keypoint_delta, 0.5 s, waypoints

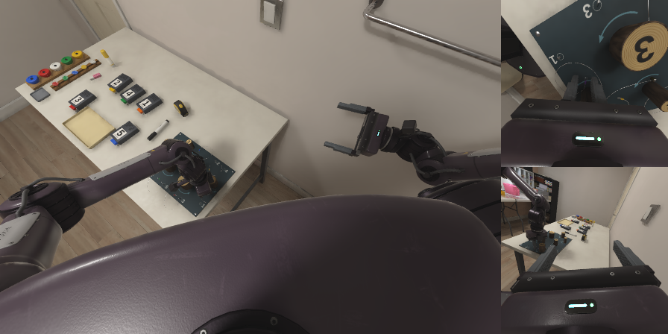R 247 441 343, -92 7 39, 34 -37 86, 110. L -184 744 249, 0 100 -1, -40 0 92, 24. Base. Camera 763, 0 90 43, 100 0 0

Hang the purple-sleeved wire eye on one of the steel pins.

R500500500500500501500500500 L493501514512499509487499493 B500500500
